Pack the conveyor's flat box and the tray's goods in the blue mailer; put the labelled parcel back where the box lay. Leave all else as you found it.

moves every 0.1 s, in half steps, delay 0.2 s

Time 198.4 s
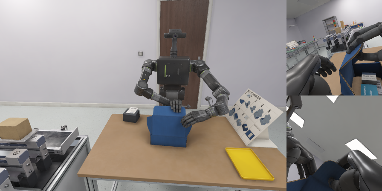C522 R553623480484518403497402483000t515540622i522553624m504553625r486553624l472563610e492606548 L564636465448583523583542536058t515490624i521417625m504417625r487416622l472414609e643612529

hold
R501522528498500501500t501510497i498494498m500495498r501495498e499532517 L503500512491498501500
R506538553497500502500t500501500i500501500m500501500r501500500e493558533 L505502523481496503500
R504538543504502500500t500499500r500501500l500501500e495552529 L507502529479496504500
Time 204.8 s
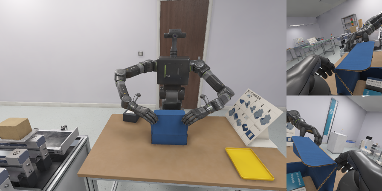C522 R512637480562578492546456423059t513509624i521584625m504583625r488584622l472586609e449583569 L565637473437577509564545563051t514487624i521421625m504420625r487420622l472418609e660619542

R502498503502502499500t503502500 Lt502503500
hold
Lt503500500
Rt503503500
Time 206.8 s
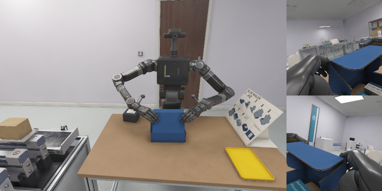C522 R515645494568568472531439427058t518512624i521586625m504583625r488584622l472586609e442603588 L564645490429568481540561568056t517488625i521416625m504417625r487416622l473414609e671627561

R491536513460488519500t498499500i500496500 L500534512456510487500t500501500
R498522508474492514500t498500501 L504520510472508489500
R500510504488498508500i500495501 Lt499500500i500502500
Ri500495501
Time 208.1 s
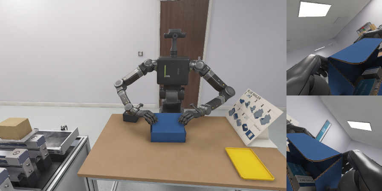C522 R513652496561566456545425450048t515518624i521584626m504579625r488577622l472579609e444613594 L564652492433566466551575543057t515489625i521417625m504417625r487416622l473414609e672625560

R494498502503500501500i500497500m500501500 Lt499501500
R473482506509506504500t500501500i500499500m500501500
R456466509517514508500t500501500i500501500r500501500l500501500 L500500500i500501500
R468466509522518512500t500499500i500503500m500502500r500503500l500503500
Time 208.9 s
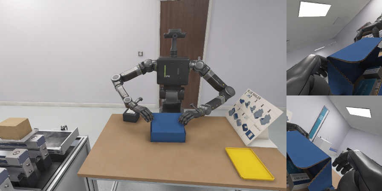C522 R506646498548578461543440432060t514511624i521588626m504584625r488583622l472586610e436595595 L564652492433566466551575543057t514489625i521417625m504417625r487416622l473414609e672625560

R503478508523518514500r500501500
R503480508523518514500
R503482508523518514500 Li501502500
R509478506530522517500e540382448
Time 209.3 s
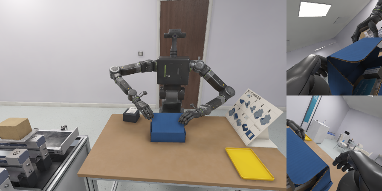C522 R506641500536589470536457417066t515506624i521588626m504587625r488588622l472590609e436573588 L564652492433566466551575543058t514489624i521416625m504417625r487416622l473414609e672625560

R517472508540530522500e575358428 Lt501502501
R530472507545534526500e609348419
R549478502542532525500e634370417
R563488498539530525500e648402423
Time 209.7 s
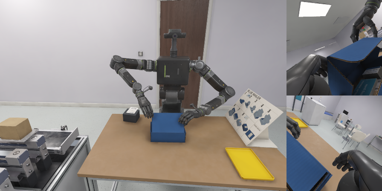C522 R508637502519597488522484404066t515506624i521588626m504587625r488588622l472590609e451546574 L564652492433566466551575543058t514490624i521416625m504417625r487416622l473414609e672625560

R576498497535526521500e622456432
R586508497530522517500e585512436 Li500503500
R578522500521514510500e546546445
R560530502e523558457 Li499503500
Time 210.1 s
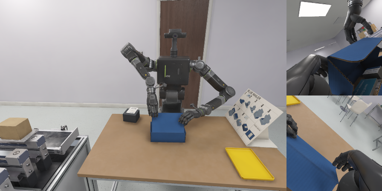C522 R522636502503599514500514401066t515506624i521588626m504587625r488588622l472590609e476535559 L564652492433566466551575543057t515489625i522416625m504417625r487416622l473414609e672625560

R532526498496502500500e501548476 L514490500t500503500
R510518496487502499500e491534489 L536476501t500503500
R501516497486500500500e490526495 L560468502i500501500
R500518496486498500500t501501500e490528495 L577470506t500499500i500499500
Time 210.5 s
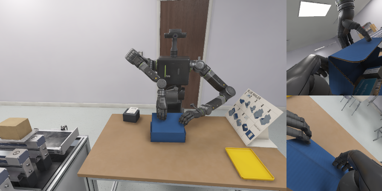C522 R532641501500598517495517402067t514506624i521588626m504588625r488588622l472590609e478545553 L567651491433566466551574543058t515491625i521418625m504417625r487416622l473414609e676621560

R500520493487498499500i500499499e487532494 L588468508i500498500
R499522491490500499500e488534493 L585464510
R496526498488500500500e482544495 L555474508
R496528505483500499500e473558498 L519490504
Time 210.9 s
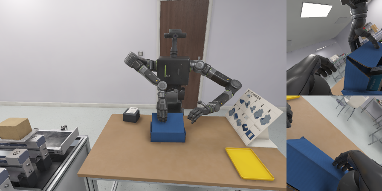C522 R533645500500600509495509400068t514505624i521588625m504588625r488588622l472590609e476550552 L582645492433566465551575543059t515491625i521418625m504417625r487416622l473414609e686609562

R495526508480500498500t501503500m500499500e478554500
R495522508481500500500t501503501i500499501e481548500
R498520511481500500500t501504501e486544500
R499520513478500500500e492538498
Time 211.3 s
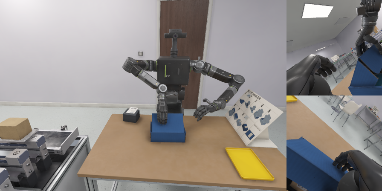C522 R533649499500600497495497400068t515504624i521587625m504588625r488588622l472590609e472559551 L589643493433566466551575543059t515490625i521417625m504417625r487416622l473414609e690602564

R498524515478500500500t500502500l500499500
R498522515481500500500t500504500i500497500r500495500l500495500
R498514511488500500500t500507500i500495500m500497500
Rl500497500
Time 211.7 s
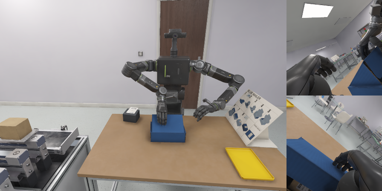C522 R533653501499598479495479402068t515505625i521588625m504589625r488588622l472589609e469570551 L589643493433566466551575543059t515490625i521417625m504417625r487416622l473414609e690602564

Rr500499500
Rt500504500
Rm500498500
Rt500503500i500496500
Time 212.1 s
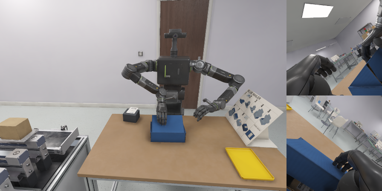C522 R533654501498597475495475403066t515508625i521588625m504589625r488585622l472585609e469571551 L589643493433566466551575543059t515490625i521417625m504417625r487416622l473414609e690602564

Rt500501500i500497500 L497498502
Rm500499500 L495496503
Rt500499500i500498500
Rr500501500
Rt500501500i500497500m500498500r500500499
Rt500505500i500495500m500497500r500499500
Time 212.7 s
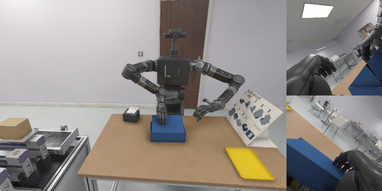C522 R533654501498597475495475403067t515506625i521588625m504589625r488585622l472585609e469571551 L589642493433566466551575543059t515490625i521417625m504417625r487416622l473414609e690602564

Ri500496500r500499500
R498502508507500500500t500501500i500499500m500499500r500500501
R499502513513502499500t500499500i500501500m500501500r500501500l500501500
R500502514521500499500t500497500i500501500m500501500r500502500l500502500
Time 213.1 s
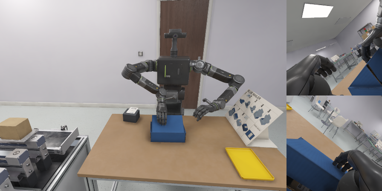C522 R533654501498597475495475403068t515506624i521588625m504589625r488585621l472585609e469571551 L589642493433566466551575543059t515490625i521417625m504417625r487416622l473414609e690602564

R499500513525500498500t500498500i500501500m500501500r500502500l500502500
R499498510527500497500t500498500i500501500m500501500r500502500l500502500e507470500
R498498511529500498500t500495500i500504500m500502500r500507500l501504500e509470499
R499502513529500498500t500490500i500510501m500508501r500515500l500512496e509474499
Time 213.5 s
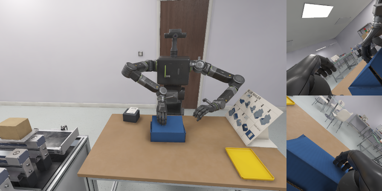C522 R533654503499599489494489401077t515502624i521593625m504594625r487589622l472587609e470566551 L589642493433566466551575543059t515490625i521417625m504417625r487416622l473414609e690602564

R498504511527500497500t500489499m500509500r500511500l500512495
R498510511522500498500i499505500m500510501r500508500
R498506508519500497500i500502500l499506497
R498510508519500497500l499506497 L498500501
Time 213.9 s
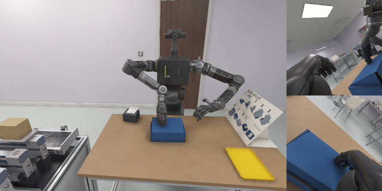C522 R533654506500600507493507400096t515492624i521603625m504602625r487602622l473596606e471562551 L589643493433566466551575543059t515490625i521417625m504417625r487416622l473414609e690602564

R499510506516500499500i500499500
R499512506m499499500
R499514506506498498500m499498500 L498498501
Rm500496501
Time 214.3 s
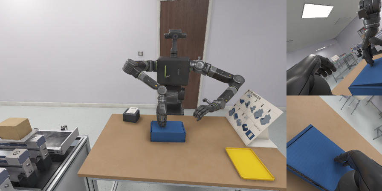C522 R533655507500598519493519402096t515489623i521602626m504610625r487605622l472603603e472561550 L589642493433566466551575543059t515490625i521417625m504417625r487416622l473414609e690602564

R496508505m500495502
Rm501494502
Rm500493502
Rm501492502
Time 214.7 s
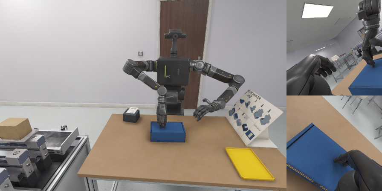C522 R533656507501598519494519402096t515489623i521599626m503610624r487605622l472604603e472562550 L589642493433566466551575543059t515490625i521417625m504417625r487416622l473414609e690602564

hold
R497504507t500506501i500502499m501493501r500498500l500498501
R495478508502502499500t500512501i500496499m500490501r500493500l500494503e496482505
R488450510497502499500t500514501i500493499m500487501r500489500l500493503e488462515
R456444514479506504500t500511500i500493499m500489500r500489500l500496502e459460533
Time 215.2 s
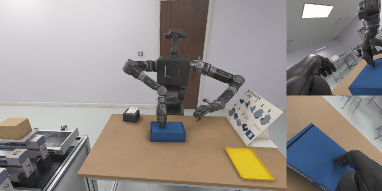C522 R533654508501598519494519402089t515496625i521598627m504603625r487602622l472601604e472561551 L589642493433566466551575543059t515490625i521417625m504417625r487416622l473414609e690602564

R422456523460510509500t500511500i500492500m500488500r500489500e430492550
R406462527449512509500t500512500i500489500m500488500r500489500l501496502e411524561
R404470528449512509500t500512500i500490500m500488500r500489500l501491503e408548568
R407474526449512509500t500504500i500490500m500488500r500489500e411574576
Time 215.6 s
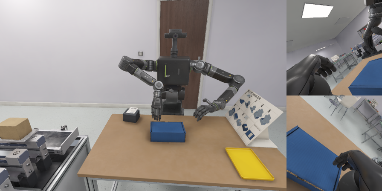C522 R521645510497600499488498401064t515509625i521588626m504589625r487588622l472597606e463556557 L589643493433566466551575543059t515490625i521417625m504417625r487416622l473414609e690602564

R409476525449512509500t500502500i500495500m500495500r500495500l500490501e422578585
R407478526447514510500t500502500i500495500m500495500r500495500l500488500e430580595
R407476526447514510500l500495500e442580603
R405476525447514510500t500502499i500497499l500496500e452560604
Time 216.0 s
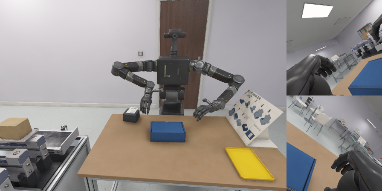C522 R498639514487590457480456413045t515517625i521576626m504577626r487577622l473581609e441574579 L589643493433566466551575543059t515490625i521417625m504417625r487416622l473414609e690602564

R413480524452512510500t500508498i500494499m500497499e466544593
R446488516469506508500t500501500i501500500m500499500e484528557
R482496505489502505500i500502500e494512520
Rm500501500e498504504
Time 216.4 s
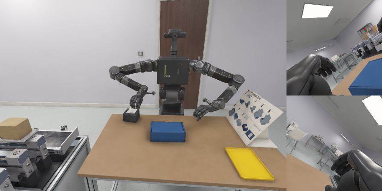C522 R481633518477570433477429433035t515523624i521571625m504573625r487575622l473577609e433584598 L589642494433566466551575543059t515490625i521417625m504417625r487416622l473414609e690602564

Ri500501500
Rt500499500
R498500501 B495499500
B486496501
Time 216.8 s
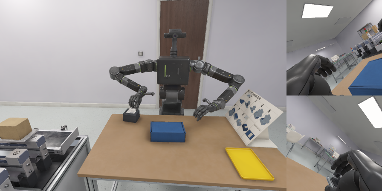C522 R481633518477569432478428434039t515520624i521574625m504574625r487575622l473577609e433585599 L589642493433566466551575543059t515490625i521417625m504417625r487416622l473414609e690602564

B476494502
B467492502
B458490502
B452488502
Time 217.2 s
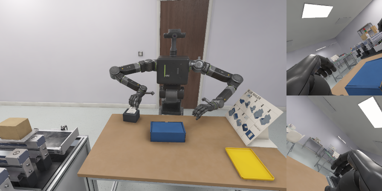C522 R481634525477570432478428434040t515519624i521574625m504574625r487575622l473577609e433585604 L589643500433566466551574543059t515490625i521417625m504417625r487416622l473414609e690602571

B446486503
B442485503
B439484504
B439484504
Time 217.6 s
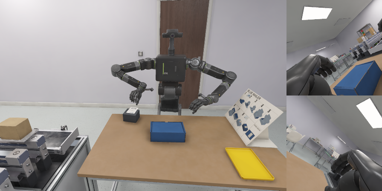C522 R481634551477570432479428434040t515519624i521574625m504574625r487575622l473577609e432585631 L589643527433566465551575543059t515490625i521417625m504417625r487416622l473414609e689602600

B440485503
B441486503
B446487503
B452488503
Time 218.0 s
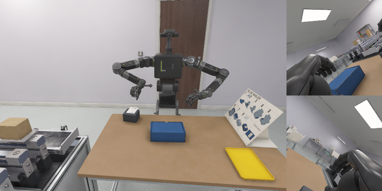C522 R480633575478569431479428434040t515519624i521574625m504574625r487575622l473577609e431585651 L589642552434566464550575544059t515490625i521417625m504417625r487416622l473414609e688602622

B458489502
B467491502
B475494501
B486497501
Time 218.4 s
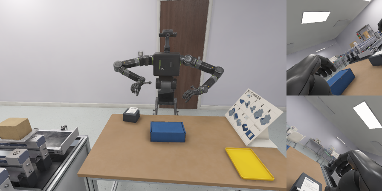C522 R479633597479569431480428434040t515519624i521574625m504574625r487575622l473577609e429585675 L588642575434566463550575544059t515490625i521417625m504417625r487416622l473414609e687602649

B495499500
hold
hold
hold
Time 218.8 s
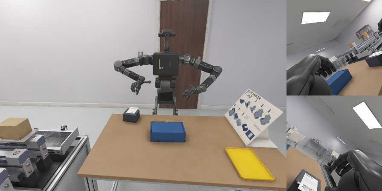C522 R479634600479569431480428434040t515519624i521574625m504574625r487575622l473577609e429585679 L588642578434566463550575544059t515490625i521417625m504417625r487416622l473414609e687602652

hold
hold
hold
hold
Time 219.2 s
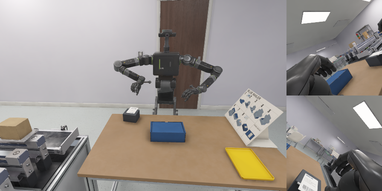C522 R479633600479569431480428434040t515519624i521574625m504574625r487575622l473577609e429585679 L588642578434566463550575544059t515490625i521417625m504417625r487416622l473414609e687602653

R501504497
R498526489494500502500
R497548481489500502500
R497558476488500503500
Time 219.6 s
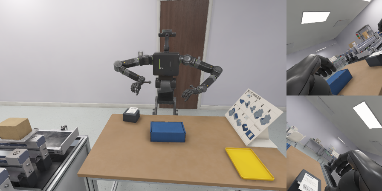C522 R479636599478568430480427435040t515519624i521574625m504574625r487575622l473577609e430586677 L588642578434566463550575544059t515490625i521417625m504417625r487416622l473414609e687602653

R497560476486500504500e524540463
R499560479486500504500e526538462
R499560479488500503500e528540466
R499558479488500503500
